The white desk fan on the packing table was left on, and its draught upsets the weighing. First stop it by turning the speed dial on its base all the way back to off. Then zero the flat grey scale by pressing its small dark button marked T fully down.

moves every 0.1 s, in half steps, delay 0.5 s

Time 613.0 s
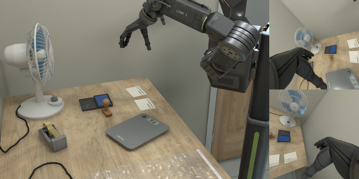C527 R519601620500600500412500547081t513490603i518589604m503590605r489590602l476588586e599554657 L498602540500600500588500452081t513510603i518411604m503410605r489410602l476412586e574580484

R504498502 L504498502
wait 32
Li499500500m500507500r500502500
Li497500500m500525495r500521501l501508504
Li496500500m501544478r501546487l503534504
Li496500500m502542461r502549465l506552486
Lm501524465r502531455l505542464
Lm501508481l502519464
Lm500501494l501503480
Lm500501498r500500496
hold
Ll500500498
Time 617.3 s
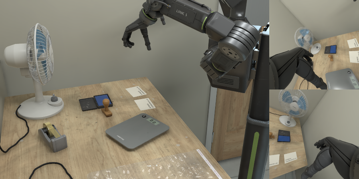C527 R519601620500600500412500547081t513490603i518589604m503590605r489590602l476588586e599554657 L498602540500600500588500452062t513510603i513412604m504460575r491462578l481459582e574580484

hold
hold
L498506505504502500500t500495501i500506501l500499499
L490518513509506500500t500489501i500511501
L475538528520514498500t500487501i500512500
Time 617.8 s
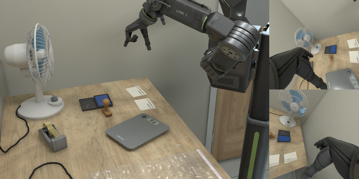C527 R519601620500600500412500547081t513490603i518589604m503590605r489590602l476588586e599554657 L498602540500600500588500452060t513511603i513412604m505464563r492466556l483468553e574580484

L460554542529520499500t500487500
L448572554535524500500t500496500i500499500m500500499
L439582561535526504500t501483499i501513500m500500498r500500498l500500498e418572477
L434588567535526509500t500498500i500503500m500499500r500501500l500500499e412576486
L428590571530526515500t500487499i501513499m500500499r500500499l500500499
